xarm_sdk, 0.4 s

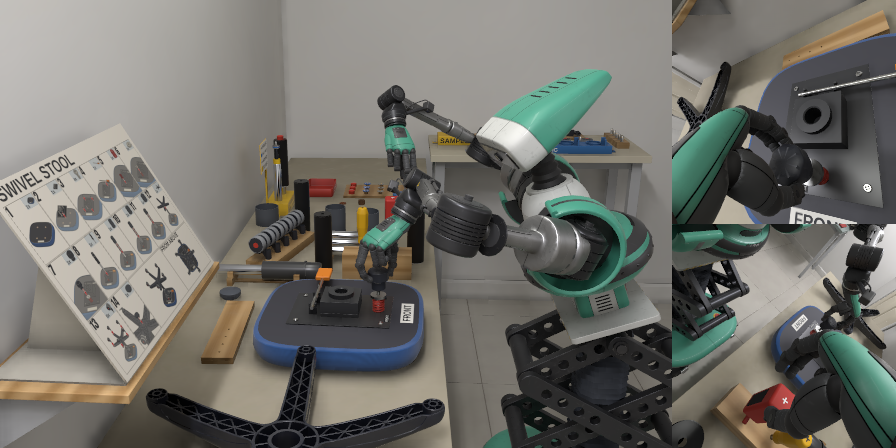R 440 -305 278, -1 -2 -100, -26 97 -2, 41, tips 15 19 125, 24 74 125, 6 75 126, -10 40 66, -22 39 60. L 497 79 158, -2 -1 -100, -87 -50 2, 40, tips 15 -18 124, 23 -74 126, 6 -73 125, -10 -43 56, -22 -42 51. Base. Camera 430 1556 777, 10 -94 -32, -99 -10 -2
right.set_servo_cartesian([440.4, -305.2, 278.1, -179.0, -0.7, -165.0])
right.set_gripper_position(359)
right.move_thumb(14.8, 18.9, 124.6)
right.move_index(23.8, 74.2, 125.2)
right.move_middle(6.0, 74.8, 125.7)
right.move_ring(-10.0, 39.8, 65.8)
right.move_little(-21.6, 38.7, 60.0)
left.set_servo_cartesian([496.8, 78.9, 157.6, 178.8, -0.1, -60.2])
left.set_gripper_position(355)
left.move_thumb(15.4, -18.1, 124.4)
left.move_index(23.4, -73.8, 125.8)
left.move_middle(5.9, -72.7, 125.4)
left.move_ring(-10.0, -42.9, 55.6)
left.move_little(-21.9, -41.7, 50.6)
base.move(0.0, 0.0, 0.0)

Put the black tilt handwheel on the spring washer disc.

right.set_servo_cartesian([440.3, -305.2, 278.1, -178.9, -0.7, -165.0])
right.set_gripper_position(357)
right.move_thumb(14.9, 18.7, 124.6)
right.move_index(23.8, 74.0, 125.2)
right.move_ring(-10.1, 40.3, 65.9)
right.move_little(-21.3, 38.6, 60.0)
left.set_servo_cartesian([497.4, 78.7, 154.5, 179.3, -0.6, -60.2])
left.set_gripper_position(224)
left.move_thumb(15.4, -39.1, 120.4)
left.move_index(22.2, -63.6, 124.1)
left.move_middle(6.7, -62.8, 122.5)
left.move_ring(-10.2, -43.2, 55.4)
left.move_little(-21.2, -40.9, 51.1)
